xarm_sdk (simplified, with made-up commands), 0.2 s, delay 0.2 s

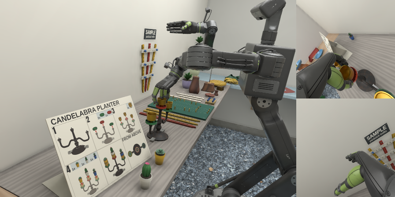R 506 -123 569, 62 75 -23, 78 -61 13, 96, tips 15 -12 123, 21 106 124, 4 106 125, -13 107 122, -28 104 102. L 488 166 199, -1 1 -100, -63 -77 -1, 49, tips 15 -14 125, 24 -77 126, 6 -78 125, -10 -40 66, -21 -39 59. Base. Camera 296 1258 545, 22 -93 -29, -96 -26 9
right.set_servo_cartesian([505.7, -123.0, 569.0, 151.0, -74.5, 80.1])
right.set_gripper_position(850)
right.move_thumb(15.0, -12.0, 123.1)
right.move_index(21.1, 105.6, 124.2)
right.move_middle(4.0, 106.3, 125.3)
right.move_ring(-12.5, 106.7, 121.6)
right.move_little(-28.1, 104.4, 102.2)
left.set_servo_cartesian([488.1, 166.0, 198.6, -179.6, 0.8, -39.3])
left.set_gripper_position(433)
left.move_thumb(14.7, -13.5, 124.6)
left.move_index(23.6, -77.0, 125.6)
left.move_middle(5.8, -77.7, 125.4)
left.move_ring(-10.0, -40.0, 65.9)
left.move_little(-21.4, -38.7, 59.3)
base.move(0.0, 0.0, 0.0)

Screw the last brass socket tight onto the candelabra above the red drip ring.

right.set_servo_cartesian([505.0, -122.1, 569.6, 150.8, -74.4, 80.3])
left.set_servo_cartesian([487.2, 166.5, 198.3, -179.9, 0.8, -36.4])
left.set_gripper_position(376)
left.move_thumb(15.1, -10.8, 124.6)
left.move_index(23.6, -68.7, 125.6)
left.move_middle(6.6, -68.9, 125.4)
left.move_ring(-10.0, -39.9, 65.6)
left.move_little(-20.7, -38.9, 58.7)
base.move(0.1, 0.0, 0.0)
